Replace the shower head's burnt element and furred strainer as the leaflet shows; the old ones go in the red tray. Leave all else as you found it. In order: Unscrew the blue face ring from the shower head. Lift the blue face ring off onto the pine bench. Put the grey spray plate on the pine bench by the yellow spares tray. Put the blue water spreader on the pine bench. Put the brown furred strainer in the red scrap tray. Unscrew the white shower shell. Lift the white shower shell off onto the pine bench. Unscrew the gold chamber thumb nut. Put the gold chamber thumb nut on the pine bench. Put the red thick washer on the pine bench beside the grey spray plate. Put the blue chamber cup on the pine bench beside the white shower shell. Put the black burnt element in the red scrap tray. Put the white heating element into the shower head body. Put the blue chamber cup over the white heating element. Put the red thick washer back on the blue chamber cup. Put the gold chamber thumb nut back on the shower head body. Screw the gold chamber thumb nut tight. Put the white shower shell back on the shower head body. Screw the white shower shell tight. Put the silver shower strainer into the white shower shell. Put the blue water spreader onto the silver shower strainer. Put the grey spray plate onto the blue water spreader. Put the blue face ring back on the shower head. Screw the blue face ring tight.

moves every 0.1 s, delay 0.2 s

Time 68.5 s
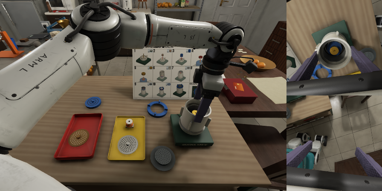C541 R597528243500600500589500455128e595479171 L551592336500600500485500401092e478518319 E527541

L500501500500442500500
L500501500500443500500
L500501500500443500500e503492496
L500501500500442500500
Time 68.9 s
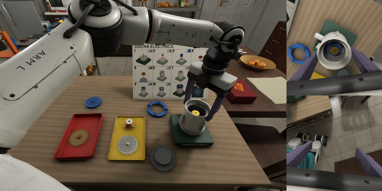C541 R597528243500600500589500455128e595479171 L551592336500600500567500425092e478515317 E527541

L500501500500442500500
L500501500500443500500
L500500500500443500500
L500498500500442500500e503490493
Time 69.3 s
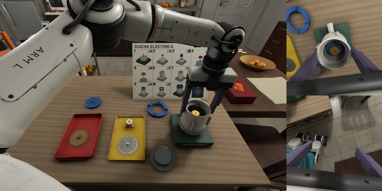C541 R597528243500600500589500455128e595479171 L551592336500600500600500503092e479512316 E527541

L500497500500455500500
L500497500500479500500
hold
hold
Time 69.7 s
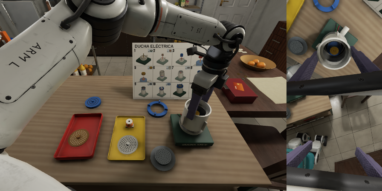C541 R597528243500600500589500455128e595479171 L551592336500600500567500574092e481508313 E527541

L500482500
L500465500
L500458500
L498461501500501500500
